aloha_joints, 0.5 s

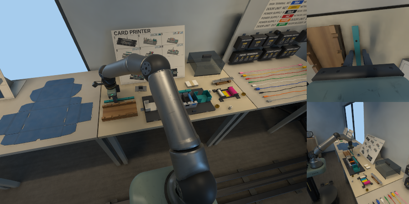R joints -5 57 35 75 -35 59 -44, 613 269 13, 0 0 -100, 100 0 0, 28. Torso joints 445. Base. Head -11 50. Camera 7 135 672, 62 -13 -77, -20 -98 0
[-0.089, 0.993, 0.615, 1.310, -0.605, 1.023, -0.770, 0.25, 0.445, 0.000, 0.000, 0.000, -0.200, 0.880]

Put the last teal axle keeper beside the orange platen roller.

[-0.089, 0.991, 0.615, 1.310, -0.604, 1.024, -0.770, 0.00, 0.445, 0.000, 0.000, 0.000, -0.200, 0.880]
